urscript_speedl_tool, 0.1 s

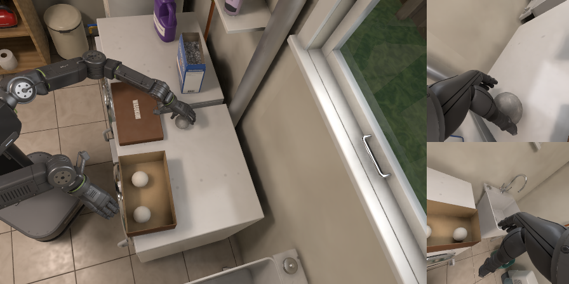R -161 1011 226, 0 100 0, 88 0 -48, 81, tips 13 -10 103, 18 89 104, 3 90 105, -11 90 102, -24 88 86. L 95 1272 675, 13 99 -3, -96 14 24, 81, tips 13 10 103, 18 -89 104, 3 -90 105, -11 -90 102, -24 -88 86. Camera 1340, 17 90 41, 98 -19 0

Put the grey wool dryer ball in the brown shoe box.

speedl(in_tool([0.000, 0.000, 0.000, 0.00, 0.00, 0.00]), a=5) # right
rq_move(0) # right
set_thumb([0.000, 0.000, 0.000]) # right
set_index([0.000, 0.000, 0.000]) # right
set_middle([0.000, 0.000, 0.000]) # right
set_ring([0.000, 0.000, 0.000]) # right
set_little([0.000, 0.000, 0.000]) # right
speedl(in_tool([0.000, 0.009, 0.107, 0.00, 0.00, 0.00]), a=5) # left
rq_move(0) # left
set_thumb([0.000, -0.010, 0.005]) # left
set_index([0.000, 0.010, 0.005]) # left
set_middle([0.000, 0.015, 0.000]) # left
set_ring([0.000, 0.015, 0.000]) # left
set_little([0.000, 0.010, 0.005]) # left
